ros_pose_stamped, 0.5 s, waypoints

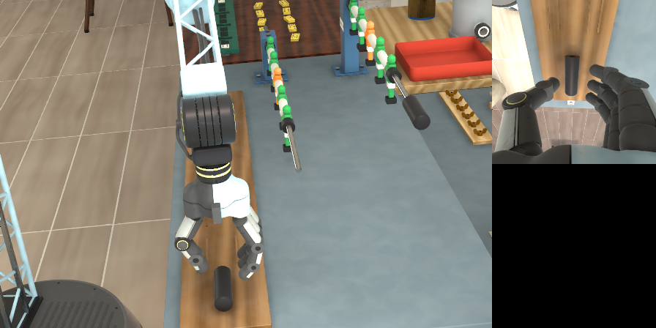R 653 -482 75, -1 1 -100, 99 13 -1, 52, tips 0 -39 176, 30 36 178, 0 36 178, -30 36 178. Camera 853 -1588 873, -11 87 -48, 99 9 -8
pose: {position: {x: 0.6526, y: -0.4820, z: 0.0746}, orientation: {x: -0.660, y: -0.751, z: 0.000, w: 0.006}}
gripper: {position: 0.0518}
thumb: {thumb_x: 0.0000, thumb_y: -0.0392, thumb_z: 0.1757}
index: {index_x: 0.0303, index_y: 0.0358, index_z: 0.1783}
middle: {middle_x: 0.0000, middle_y: 0.0359, middle_z: 0.1785}
ring: {ring_x: -0.0303, ring_y: 0.0360, ring_z: 0.1781}

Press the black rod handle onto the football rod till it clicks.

pose: {position: {x: 0.6507, y: -0.4971, z: 0.0671}, orientation: {x: -0.657, y: -0.754, z: 0.003, w: 0.000}}
thumb: {thumb_x: 0.0000, thumb_y: -0.0399, thumb_z: 0.1753}
index: {index_x: 0.0303, index_y: 0.0362, index_z: 0.1784}
middle: {middle_x: 0.0000, middle_y: 0.0364, middle_z: 0.1785}
ring: {ring_x: -0.0303, ring_y: 0.0359, ring_z: 0.1784}
